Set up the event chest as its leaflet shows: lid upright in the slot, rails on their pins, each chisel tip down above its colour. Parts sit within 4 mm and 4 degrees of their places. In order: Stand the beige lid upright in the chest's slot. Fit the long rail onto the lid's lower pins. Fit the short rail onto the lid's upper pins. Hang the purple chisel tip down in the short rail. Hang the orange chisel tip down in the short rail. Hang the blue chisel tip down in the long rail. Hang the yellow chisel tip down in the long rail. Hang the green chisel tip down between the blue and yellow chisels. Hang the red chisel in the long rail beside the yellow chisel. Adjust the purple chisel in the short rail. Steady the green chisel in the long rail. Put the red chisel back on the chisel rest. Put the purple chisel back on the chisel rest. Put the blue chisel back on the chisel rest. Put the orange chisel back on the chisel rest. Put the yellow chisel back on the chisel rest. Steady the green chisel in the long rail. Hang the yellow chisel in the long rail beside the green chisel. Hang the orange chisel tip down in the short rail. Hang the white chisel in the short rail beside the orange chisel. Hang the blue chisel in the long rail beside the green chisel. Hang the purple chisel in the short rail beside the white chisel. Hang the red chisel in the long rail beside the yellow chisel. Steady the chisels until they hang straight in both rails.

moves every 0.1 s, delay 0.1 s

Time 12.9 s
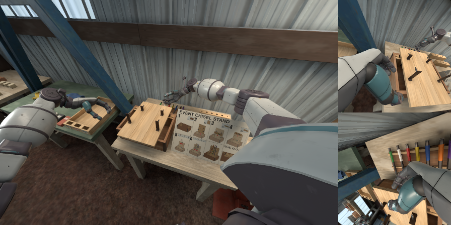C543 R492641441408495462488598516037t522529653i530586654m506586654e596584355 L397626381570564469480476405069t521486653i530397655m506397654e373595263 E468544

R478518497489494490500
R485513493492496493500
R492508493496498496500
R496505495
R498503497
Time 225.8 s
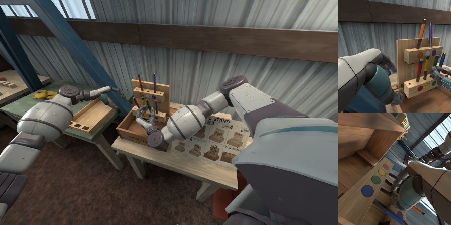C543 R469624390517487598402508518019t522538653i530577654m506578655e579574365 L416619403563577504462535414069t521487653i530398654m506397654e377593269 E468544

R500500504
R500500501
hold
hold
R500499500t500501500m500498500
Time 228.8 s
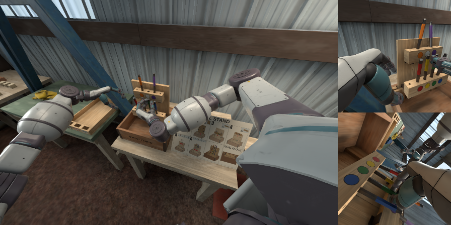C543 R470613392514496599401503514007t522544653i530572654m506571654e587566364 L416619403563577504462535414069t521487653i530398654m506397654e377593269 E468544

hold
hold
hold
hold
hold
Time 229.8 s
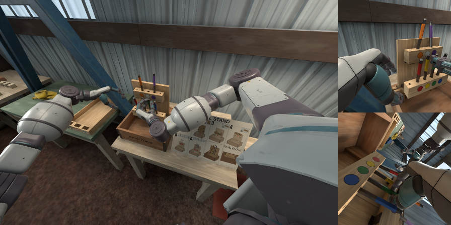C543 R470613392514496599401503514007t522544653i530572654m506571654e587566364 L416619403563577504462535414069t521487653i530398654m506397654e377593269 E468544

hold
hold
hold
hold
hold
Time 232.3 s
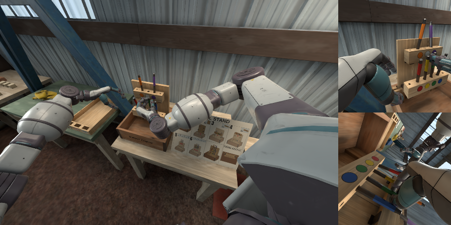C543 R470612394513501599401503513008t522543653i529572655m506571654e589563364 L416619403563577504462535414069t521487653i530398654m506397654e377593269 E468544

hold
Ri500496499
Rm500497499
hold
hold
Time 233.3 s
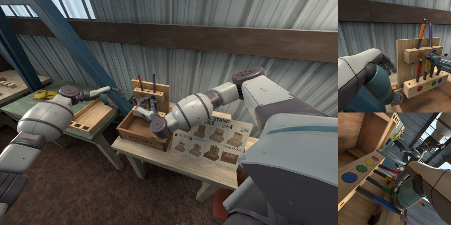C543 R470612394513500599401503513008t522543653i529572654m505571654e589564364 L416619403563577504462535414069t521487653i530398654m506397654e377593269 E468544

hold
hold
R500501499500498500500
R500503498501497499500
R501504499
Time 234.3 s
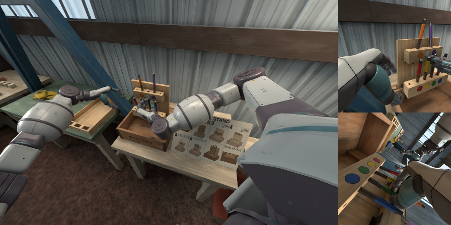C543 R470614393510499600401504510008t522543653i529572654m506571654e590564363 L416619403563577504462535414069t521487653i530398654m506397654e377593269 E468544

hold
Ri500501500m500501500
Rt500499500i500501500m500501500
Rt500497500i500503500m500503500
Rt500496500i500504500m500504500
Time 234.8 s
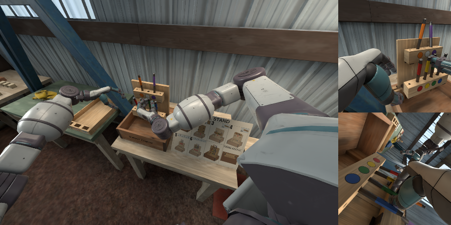C543 R470614393510500600401504510012t522541653i530574655m506573655e590564363 L416619403563577504462535414069t521487653i530398654m506397654e377593269 E468544

Ri500503500
Ri500501500
hold
R500500497
R500500494
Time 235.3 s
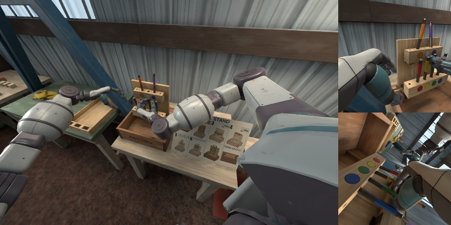C543 R470614393510500600401504510018t522538653i530577654m506577655e590564363 L416619403563577504462535414069t521487653i530398654m506397654e377593269 E468544

R499500488
R497501484501501500500t500501500e490503503
R493503480502501499500e481507505
R487505479503502499500e473512506
R478511485503503498500e462518507
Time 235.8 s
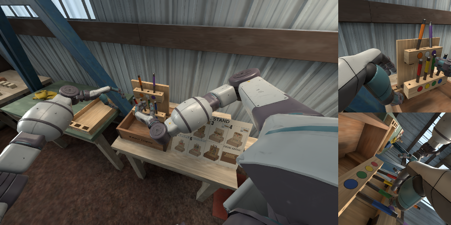C543 R468614386510498599401505510018t522539653i530577654m505577655e586565364 L416619403563577504462535414069t521487653i530398654m506397654e377593269 E468544

R468514493505505498500e451520507
R460518503505508497500e441523505
R457520509505510497500e436525502
R461518514505512498500e439524499
R470516514504513499500e447522496
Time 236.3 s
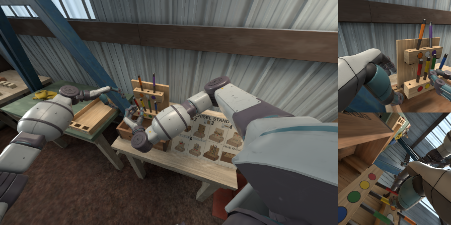C543 R451622386523489597403508523018t522539653i530577654m505577655e561576367 L416619403563577504462535414069t521487653i530398654m506397654e377593269 E468544

R480509512503512499500
R489505508502509500500
R496503504
hold
hold
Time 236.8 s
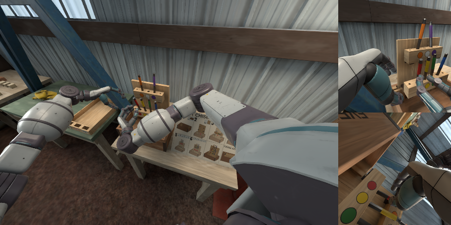C543 R444626390537484592408507539018t522539653i530577654m506577655e544584366 L416619403563577504462535414069t521487653i530398654m506397654e377593269 E468544

R501500501
hold
hold
R501500503501500499500
R502500506
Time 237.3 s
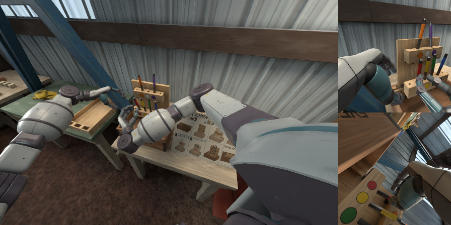C543 R444626390537485592408507538018t522539653i530577654m506577655e544583366 L416619403563577504462535414069t521487653i530398654m506397654e377593269 E468544

R504500510501501499500
R505499512501501499500
R505498513
R505498513
R504498511
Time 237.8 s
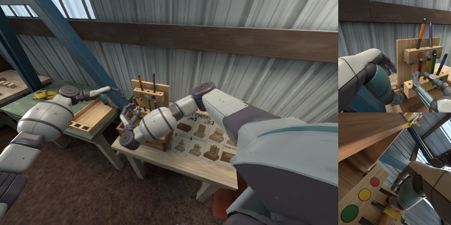C543 R447625396537482591408508539018t522539653i530577654m506577655e546582366 L416619403563577504462535414069t521487653i530398654m506397654e377593269 E468544

R503499508
hold
R501500501
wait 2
R500499500t500502500i500499500m500498500
R499498500t500505500i500495500m500494500
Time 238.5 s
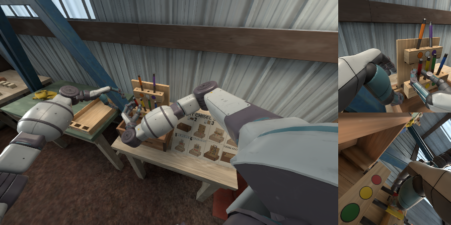C543 R448625399537482591408508539018t522539653i530577654m506577655e549581366 L416619403563577504462535414069t521487653i530398654m506397654e377593269 E468544

R499496499e498495501
R499495499t500505500i500495500m500494500
R499490499t499500500i500495500m500499499
R499486498t500502499i500499500m500498499
R498480497t500507498i500498499m500497499
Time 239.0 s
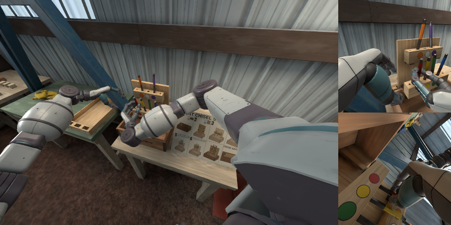C543 R447623398537482591408508539009t522542654i530572655m505571655e548580367 L416619403563577504462535414069t521487653i530398654m506397654e377593269 E468544

R498476497t501512497i500496498m501496499
R497474496t500513496i500493497m501496498e499487504
R496475496e497486504
R496479497i500492498m500495498
R498485498
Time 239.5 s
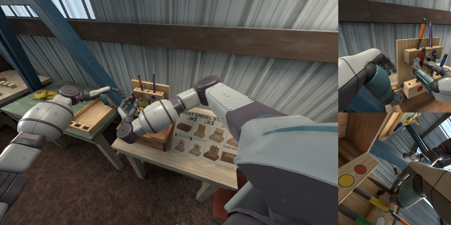C543 R446611397537483591408508539007t522544653i530572654m506571655e548574369 L416619403563577504462535414069t521487653i530398654m506397654e377593269 E468544

R500493499
R500497500501500500500
hold
hold
R499499496
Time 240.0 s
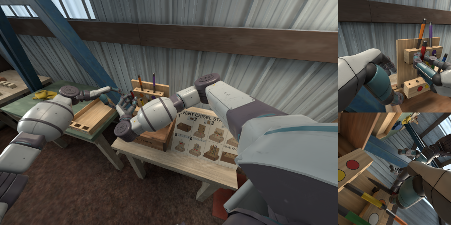C543 R445607396537482591408508539007t522544653i530571655m506571655e548573369 L416619403563577504462535414069t521487653i530398654m506397654e377593269 E468544

R498498492
R496496488498499500500t500511497i499493497
R495494486496497501500
R495489488491494502500m500496498
R495483493487491503500t500511497i500494498e519484504
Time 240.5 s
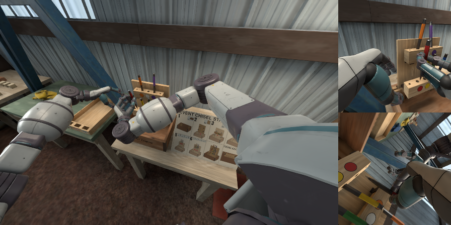C543 R444606392536484592408508537007t522543653i529571654m506570655e548573369 L416619403563577504462535414069t521487653i530398654m506397654e377593269 E468544

R496474504483489504500e531474505
R497467515480487505500e541468505
R498459526479488506500e545464503
R497455534479490507500e542463501
R496449540480492507500e536463499
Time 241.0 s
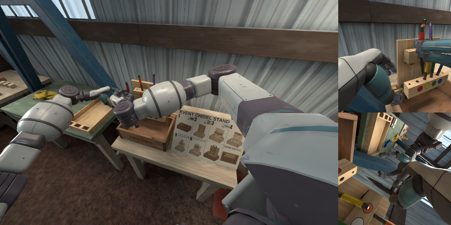C543 R441594395518515597402509517007t522543653i530571654m506570655e563561371 L416619403563577504462535414069t521487653i530398654m506397654e377593269 E468544

R497449543482494507500e529466498
R499451546483496507500e523470498
R501453549484497507500e517472497
R506458552483498507500
R510464552482499507500
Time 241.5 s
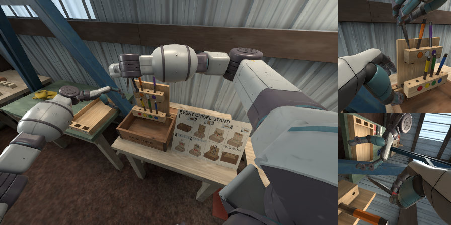C543 R439571416506545589400501506007t522543653i530571654m506570654e575544370 L416619403563577504462535414069t521487653i530398654m506397654e377593269 E468544

R517476552481500507500
R523486550481501507500
R531500545481501506500
R537511539481501505500e519500495
R543524531482501505500e523505494
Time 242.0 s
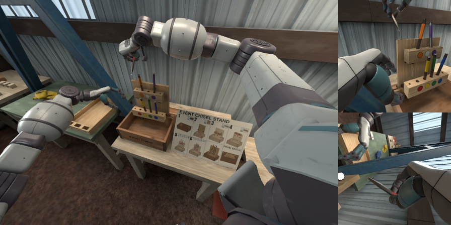C543 R448562440499572570401491508007t522543653i530571654m506570654e581538368 L416620403563577504462535414069t521487653i530398654m506397654e377593269 E468544

R545531524483502504500e524510493
R547536517484502503500e525514492
R546539512485502503500e526515490
R546542507487502502500e527515489
R546542504488502501500e526514489
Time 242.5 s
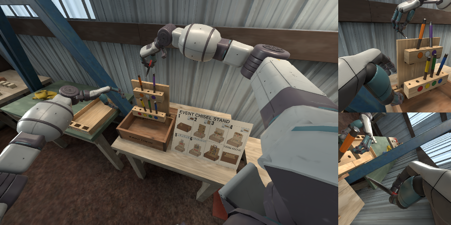C543 R471578450495589546402487514007t522543653i530571654m506570654e593543364 L416619403563577504462535414069t521487653i530398654m506397654e377593269 E468544

R545543501488502501500e524514489
R543545499488502501500e522514489
R541546498489502501500e520513489
R539550497490502500500e517514490
R535552497491502499500t499510497m500497499e513515492
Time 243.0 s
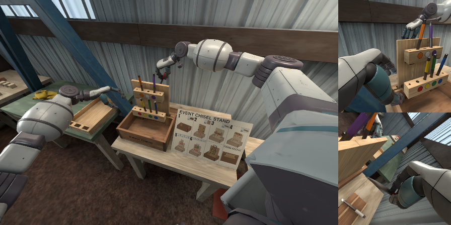C543 R493601450494596527403488520007t522543653i530571654m506570654e606550358 L416619403563577504462535414069t521487653i530398654m506397654e377593269 E468544

R531553497491502499500e509515494
R527556497491502499500e504516496
R524557498492502499500e501517497
R519558498493502499500e496518499
R515561497493502498500e492520501
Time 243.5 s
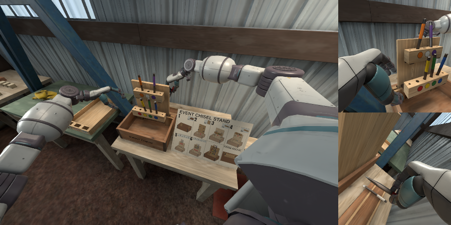C543 R509629448495599512403492525007t522543653i530571654m505571655e610558355 L416619403563577504462535414069t521487653i530398654m506397654e377593269 E468544

R511560498494502498500e489521502
R507558499494502499500e486522503
R504553500496502499500e485521503
R502547499497502499500e485520502
R501537499e488517501
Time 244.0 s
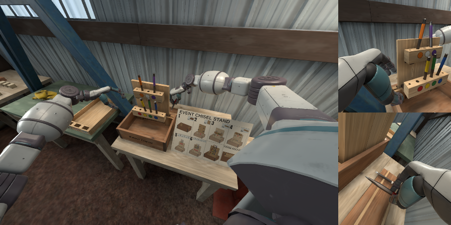C543 R514659446497600501404497529007t522543653i530571654m505571655e604569356 L416619403563577504462535414069t521487653i530398654m506397654e377593269 E468544

R500528500e491514500
R500519500e494510500
R500512500e496506500
hold
hold
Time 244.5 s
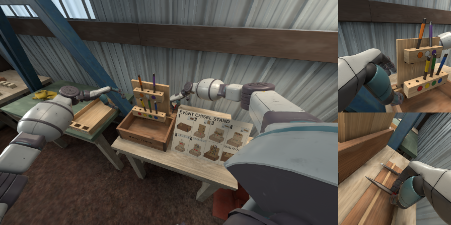C543 R514672446498600500404498530007t522543653i530571654m505571655e599576357 L416619403563577504462535414069t521487653i530398654m506397654e377593269 E468544

R500500499
hold
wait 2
R500500500
R500501500
R500502500
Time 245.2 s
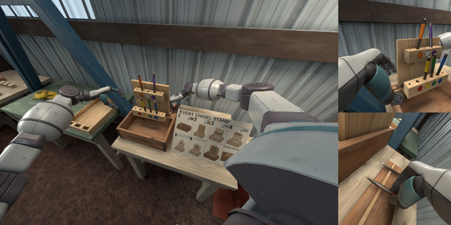C543 R514673446498600500404498530007t522543653i530571654m505571655e599576357 L416619403563577504462535414069t521487653i530398654m506397654e377593269 E468544

R499504501
R499504501500499500500
R499504501
R499504501
R500503500
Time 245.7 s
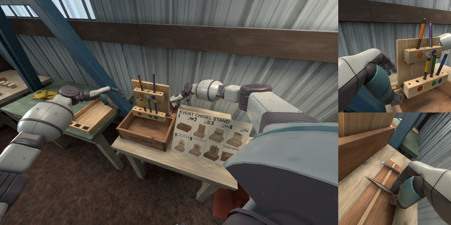C543 R514675447498600500404498529007t522543653i530571654m505571655e598577357 L416619403563577504462535414069t521487653i530398654m506397654e377593269 E468544

R500503500
R500500500
R500499500
hold
hold
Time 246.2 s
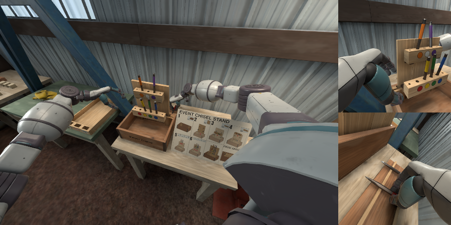C543 R514676447498600500404498529007t522543653i530571654m505571655e597578357 L416619403563577504462535414069t521487653i530398654m506397654e377593269 E468544

hold
hold
R500500499t500508498i500495498m501498499
Rt500503500i500498500m500499500
Rt500499500i500501500m499500500
Rm500501500
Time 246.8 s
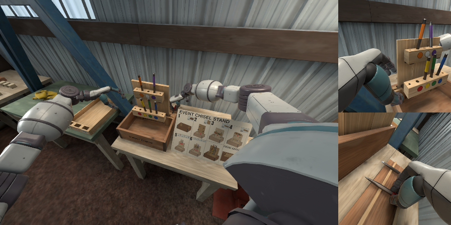C543 R514675447498600500404498529009t522542654i530572655m505571655e597578357 L416619403563577504462535414069t521487653i530398654m506397654e377593269 E468544

Ri500501500
Rt500499500i500501500m500501500
Rt500497500i500503500m500503500
Rt500494500i500506500m500507500
Rt500496500i500505500
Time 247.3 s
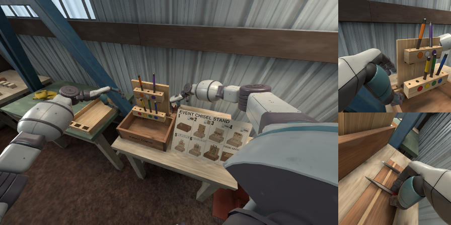C543 R514676447498600500404498529014t522540654i530575655m505574655e597578357 L416619403563577504462535414069t521487653i530398654m506397654e377593269 E468544

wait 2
Rt500501499m500500499
Rt500501500
R500498500
R500494500
R500486500
R500477500501499500500
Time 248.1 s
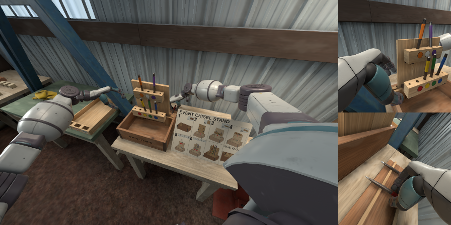C543 R514675447498600500404498529021t522537654i530579655m505579654e598577357 L416619403563577504462535414069t521487653i530398654m506397654e377593269 E468544

R499465500503498500500
R499455499504497500500t500501500i500499500m500499500
R496445497506496501500e521473496
R493439495508495501500i500499500m500499500e522471495
R490436493510494501500e521472494
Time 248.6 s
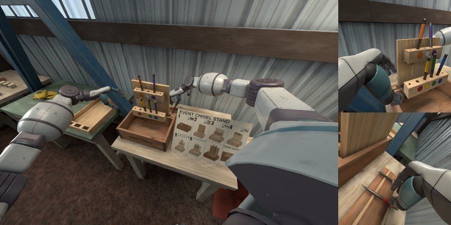C543 R513656447498600506403496525020t522538654i530578655m505578654e605569356 L416619403563577504462535414069t521487653i530398654m506397654e377593269 E468544

R487437491510493500500e518476494
R484437490511494500500e515478495
R481439488511494499500e512480496
R478438487511495499500e509481497
R475440485511495499500e505483498
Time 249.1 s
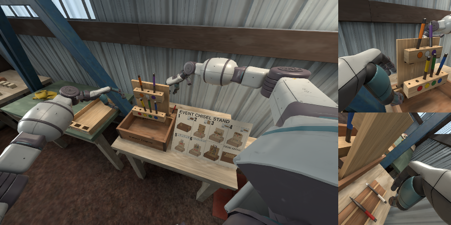C543 R506624443497597525401493513019t522538654i530578655m505578654e614556353 L416619403563577504462535414069t521487653i530398654m506397654e377593269 E468544

R473442483512496499500e502484500
R471443482512496499500e500485501
R470447480513497498500e496487504
R467447479514497497500e492487506
R465448477515498497500e489487507
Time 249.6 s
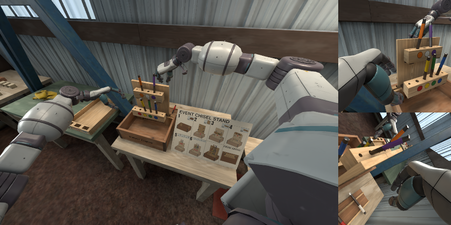C543 R492594435497589545400494505019t522538654i530577655m505578654e615548353 L416620403563577504462535414069t521487653i530398654m506397654e377593269 E468544

R463450474515498497500e485488509
R462455470516499497500e482489511
R462460467518500496500e478490513
R460465462520501496500
R460470457521501496500
